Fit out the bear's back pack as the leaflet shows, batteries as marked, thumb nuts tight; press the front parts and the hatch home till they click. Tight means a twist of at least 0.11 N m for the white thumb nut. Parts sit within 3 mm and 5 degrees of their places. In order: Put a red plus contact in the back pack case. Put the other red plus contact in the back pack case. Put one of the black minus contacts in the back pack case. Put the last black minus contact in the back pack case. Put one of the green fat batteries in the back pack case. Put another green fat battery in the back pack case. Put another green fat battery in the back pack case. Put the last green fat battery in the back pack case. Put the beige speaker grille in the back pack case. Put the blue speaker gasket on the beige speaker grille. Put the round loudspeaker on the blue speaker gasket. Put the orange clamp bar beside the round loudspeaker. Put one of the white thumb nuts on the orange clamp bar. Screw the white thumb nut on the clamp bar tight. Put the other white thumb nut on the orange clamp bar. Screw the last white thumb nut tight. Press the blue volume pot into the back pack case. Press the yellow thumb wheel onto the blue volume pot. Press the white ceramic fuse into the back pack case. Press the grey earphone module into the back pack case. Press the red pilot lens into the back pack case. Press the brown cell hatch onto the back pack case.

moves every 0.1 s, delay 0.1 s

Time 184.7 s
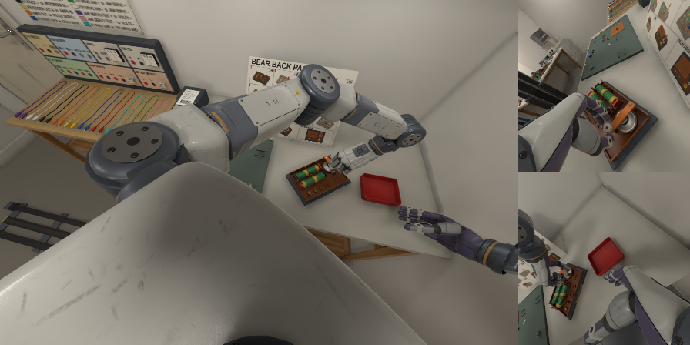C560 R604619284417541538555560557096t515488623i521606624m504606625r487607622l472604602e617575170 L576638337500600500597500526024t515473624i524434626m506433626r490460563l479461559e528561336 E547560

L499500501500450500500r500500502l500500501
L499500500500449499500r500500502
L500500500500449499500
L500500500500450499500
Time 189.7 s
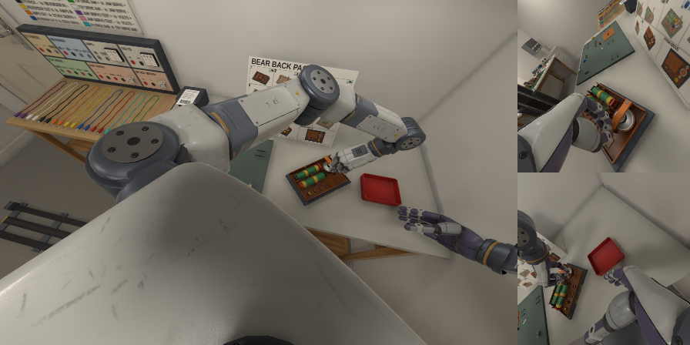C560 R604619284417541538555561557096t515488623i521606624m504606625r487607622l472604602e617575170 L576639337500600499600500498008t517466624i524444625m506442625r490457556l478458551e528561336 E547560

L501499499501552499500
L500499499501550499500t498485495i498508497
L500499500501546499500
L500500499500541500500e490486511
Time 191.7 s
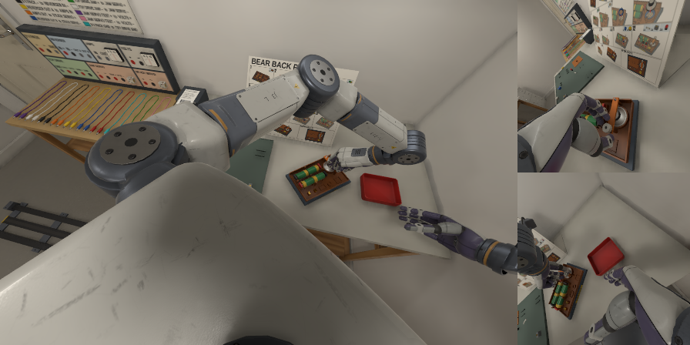C560 R604619284417541538555561557096t515488623i521606624m504606625r487607622l472604602e617574170 L577638337500600500594500466025t515473624i524433625m506434625r490460561l478460556e527557338 E547560

L499500500500458500500r500500502l500500502
L499500500500460500500r500500502
L499500500500459500500l500500501
L500500501500458500500r500500502
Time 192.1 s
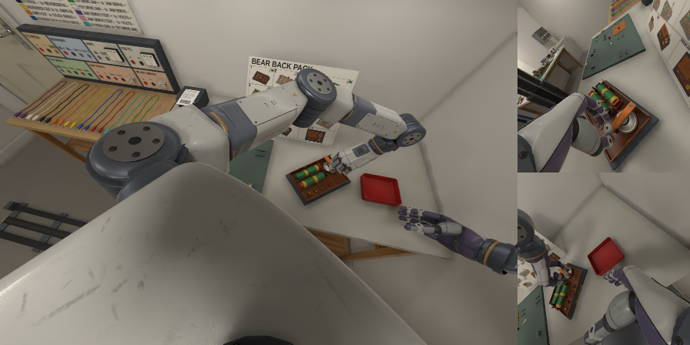C560 R604619284417541538555560557096t515488623i521606624m504606625r487607622l472604602e617574170 L576638337500600500597500526024t515473624i524433625m506434625r490460565l478461559e527563337 E547560

L500500501500455499500
L500500500500452499500
L499501500500449500500
L499500500500449500500
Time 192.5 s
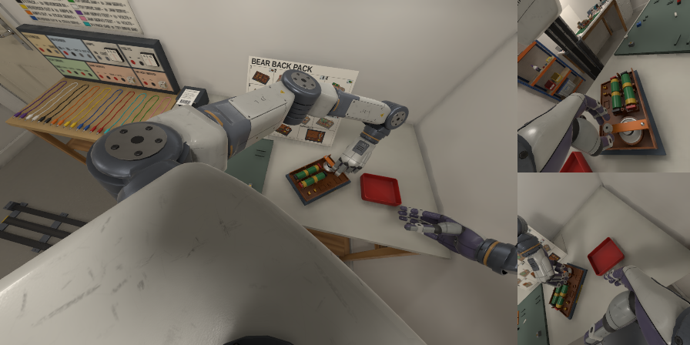C560 R604619284417541538555560557096t515488623i521606624m504606625r487607622l472604602e617574170 L576638337500600501560500580024t515473624i524434625m506434625r490460566l479461560e521566342 E547560

L499500500500451499500
L499500499500451499500e454500528
L500500499499453499500
L500499499500455499500
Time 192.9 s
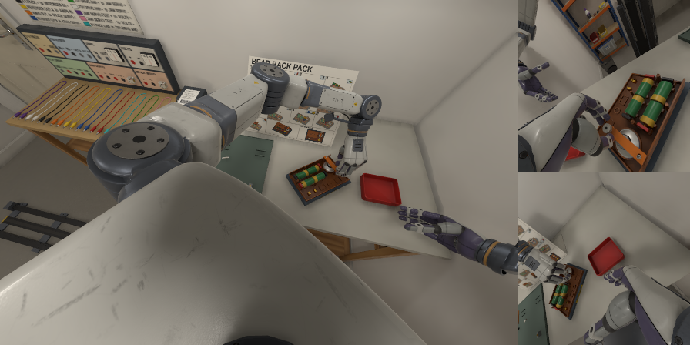C560 R604619284417541538555560557096t515488623i521606624m504606625r487607622l472604602e617575170 L576638337499600501494499600024t515473624i524434625m506434625r490460566l479461560e505567353 E547560

L500500499500457499500
L500500499500461499500
L500500499500465498500
L500500499500468499500
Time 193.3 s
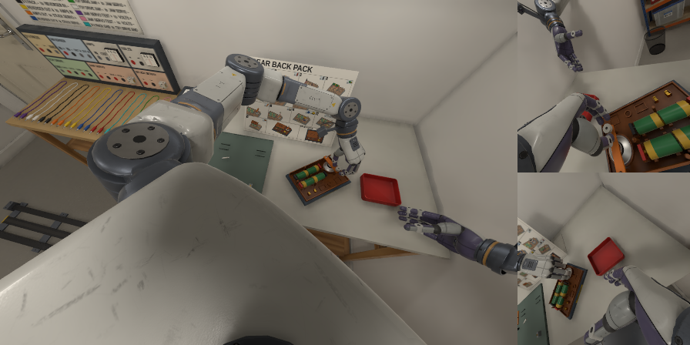C560 R604619284417541538555560557096t515488623i521606624m504606625r487607622l472604602e617575170 L577638337499600500439499580024t515473624i524434625m506434625r490460566l479461560e489566360 E547560

L500499499500472499500
L500500499500475499500
L500500500500482499500
L500500499500491500500
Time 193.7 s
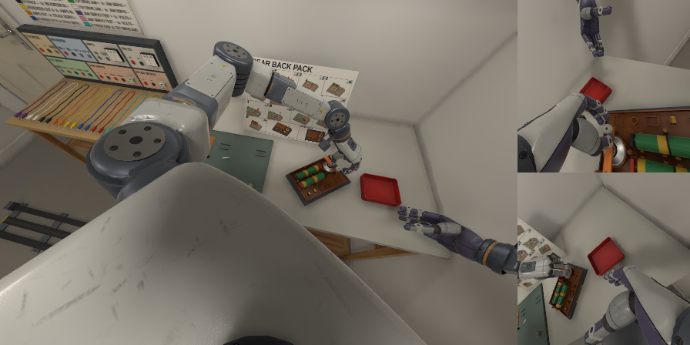C560 R604619284417541538555560557096t515488623i521606624m504606625r487607622l472604602e617575170 L577638337500600500414500551024t515473624i524434625m506434625r490460566l479461560e482561362 E547560

hold
L500500500
hold
Lt500496500i500505500m500504500
L499502500
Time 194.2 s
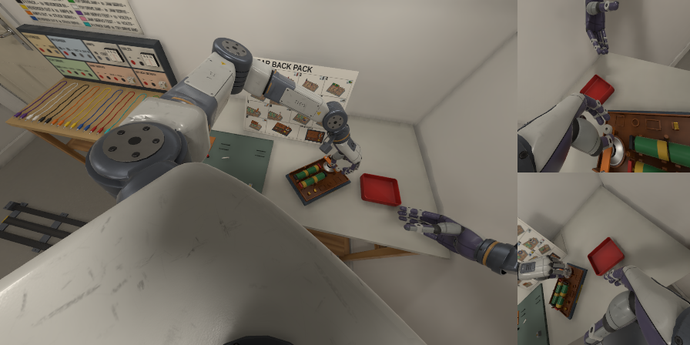C560 R604619284417541538555561557096t515488623i521606624m504606625r487607622l472604602e617575170 L577638337500600500412500547024t515473624i524434625m506434625r490460566l479461560e481559363 E547560

L499503501t500496500i500505500m500504500
L500503501500501500500t500497500i500505500m500504500
Lt499497500i500505500m500504500
L500500499500501500500t499496500i500506500m500504500
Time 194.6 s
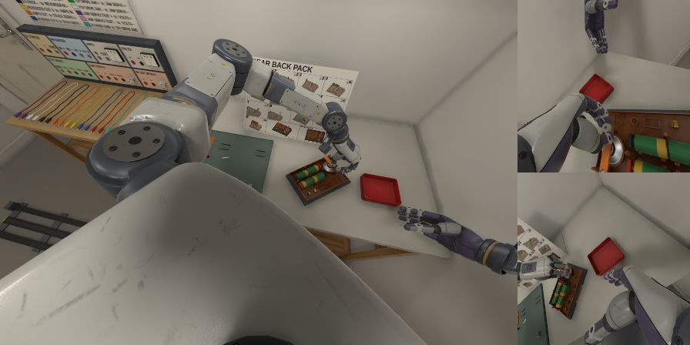C560 R604619284417541538555560557096t515488623i521606624m504606625r487607622l472604602e617575170 L576639337500600500412500548013t516468624i524441626m506440625r490460566l479461560e481560363 E547560

L500500499500503500500t500501500m500505500
L500500500500509501500t500496499i499502499m500501499
L500501500500515501500t501489497i498504498m500503498r500499498l500500498
L499500501500522500500t502482494i498507497m500506496r500500497l501500497
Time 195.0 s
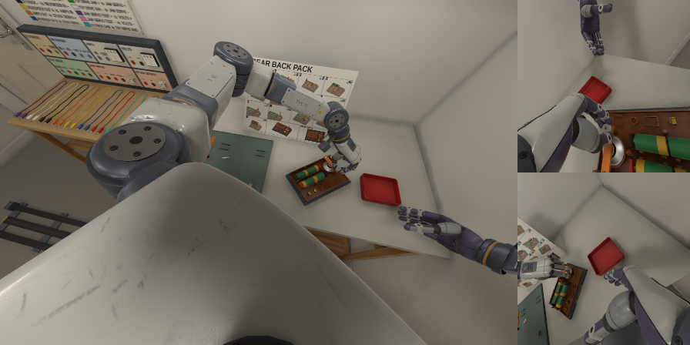C560 R604619285417541538555560557096t515488623i521606624m504606625r487607622l472604602e617575170 L576639337500600500416500555011t515468624i524443626m506442625r490460566l479461560e482561363 E547560

L500500500500528499500i498508497m500507497r500500497
L500500500500533500500t501484495i498509497m500508497r500500497l501499497
L500500500500536500500r500500497
L500500500500539500500t500484495r500500497l500500498
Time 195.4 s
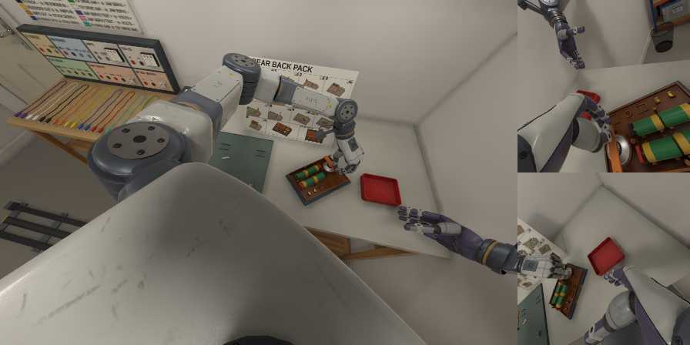C560 R604619284417541538555560557096t515488623i521606624m504606625r487607622l472604602e618575170 L576639337500600500445500584008t516466624i523443626m507442625r490460562l479460556e487566360 E547560

L500500500500541500500r500500497l500500498
L500500500500544501500
L500500500500546501500r500499497l500499498
L500500500501547500500
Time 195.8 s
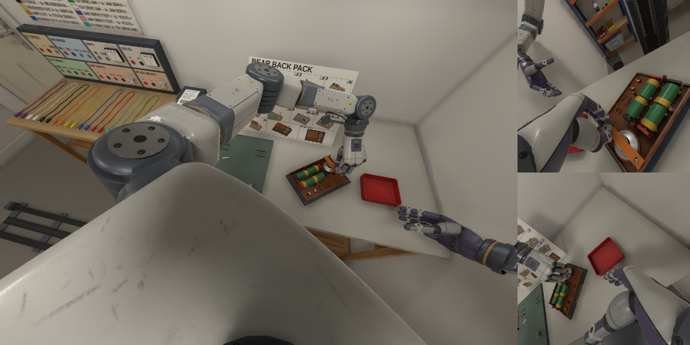C560 R604619284417541538555561557096t515488623i521606624m504606625r487607622l472604602e617575170 L576639337500600499502501600008t516466624i523444626m507442625r490460559l479460553e501568354 E547560

L500500500501547500500
L500500500501547500500t499483494r499499499l500499499
L501500500501547501500
L501500500501546501500
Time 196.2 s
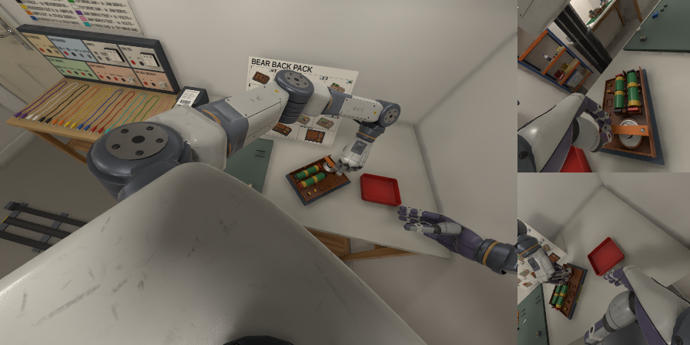C560 R604619284417541538555561557096t515488623i521606624m504606625r487607622l472604602e617575170 L576639337501600499563500578008t516466624i523444626m507442625r490459557l478459552e518567344 E547560

L501499500501544500500i499508497r500498499l500500499
L500499500501542500500
L500500500501540500500
L501500500501540500500
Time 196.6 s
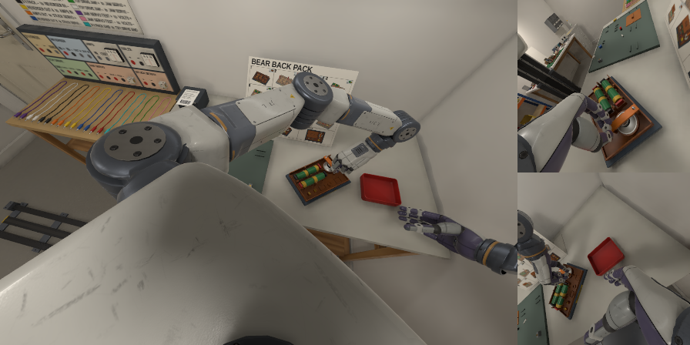C560 R604619284417541538555561557096t515488623i521606624m504606625r487607622l472604602e617575170 L576639337500600499596500528008t516466624i524444626m507442625r490457556l478458551e526565337 E547560

L501499500501541500500
L500499500501544499500
L500500500501548499500e498481508
L501500500501551500500
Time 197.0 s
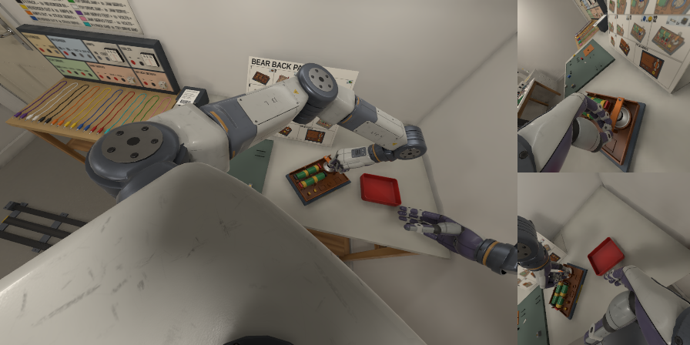C560 R604619284417541538555561557096t515488623i521606624m504606625r487607622l472604602e617575170 L576639337500600499595500469008t516466624i524444626m507442625r490457556l478458551e527560337 E547560

L501499500501552500500
L500499500500550500500
L500500500500546500500e484485516
L500500500500541500500e483493516
